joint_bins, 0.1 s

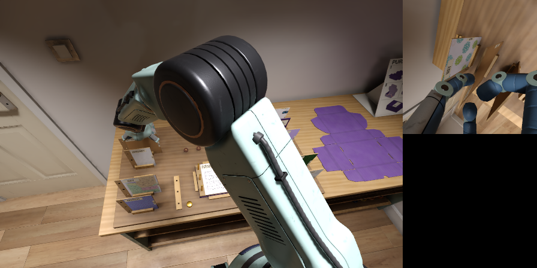R joints -38 38 95 -44 23 -96, 543 357 181, 49 9 -87, -87 17 -47, 9, tips 0 0 147, 16 9 108, -16 9 109. Torso joints 319. Base. Head -9 52. Camera 43 199 765, 61 -9 -78, -15 -99 0

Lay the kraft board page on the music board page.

128 131 129 98 120 155 16 128 128 128 128 128 128 128 128 128 128 128 128 128 128 128
